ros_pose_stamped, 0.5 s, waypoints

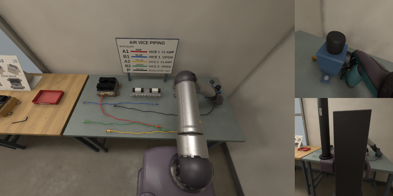R 596 -375 16, 35 -3 -94, -9 -100 0, 0, tips 16 36 105, 18 58 108, 7 45 63, -10 44 56, -22 42 51. Base. Head 2 54. Camera 17 154 821, 58 2 -81, 3 -100 0
pose: {position: {x: 0.5955, y: -0.3752, z: 0.0158}, orientation: {x: 0.983, y: -0.043, z: 0.179, w: 0.007}}
gripper: {position: 0.0000}
thumb: {thumb_x: 0.0158, thumb_y: 0.0363, thumb_z: 0.1053}
index: {index_x: 0.0183, index_y: 0.0578, index_z: 0.1081}
middle: {middle_x: 0.0065, middle_y: 0.0448, middle_z: 0.0627}
ring: {ring_x: -0.0103, ring_y: 0.0436, ring_z: 0.0561}
little: {little_x: -0.0220, little_y: 0.0417, little_z: 0.0507}
base: {forward: 0.0000, left: 0.0000, turn_left: 0.000}
head: {pan: 0.035, tilt: 0.943}

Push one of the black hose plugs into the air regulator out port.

pose: {position: {x: 0.5931, y: -0.3738, z: 0.0292}, orientation: {x: 0.983, y: -0.042, z: 0.178, w: 0.007}}
gripper: {position: 0.0088}
thumb: {thumb_x: 0.0160, thumb_y: 0.0286, thumb_z: 0.1058}
index: {index_x: 0.0174, index_y: 0.0653, index_z: 0.1076}
middle: {middle_x: 0.0065, middle_y: 0.0442, middle_z: 0.0652}
ring: {ring_x: -0.0103, ring_y: 0.0426, ring_z: 0.0577}
little: {little_x: -0.0218, little_y: 0.0412, little_z: 0.0527}
base: {forward: -0.0002, left: 0.0002, turn_left: 0.000}
